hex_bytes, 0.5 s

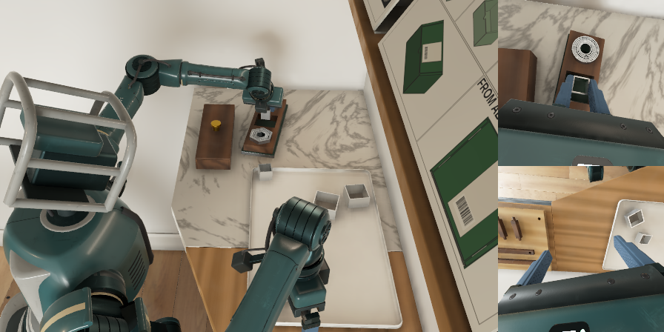R 75 739 501, 0 100 0, -27 0 96, 110. L 55 901 1328, 13 79 59, 98 0 -20, 27. Base. Camera 986, 0 65 76, 100 0 0

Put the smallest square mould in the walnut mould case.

80080080080080080000072E7FD91A800800800D40800800800
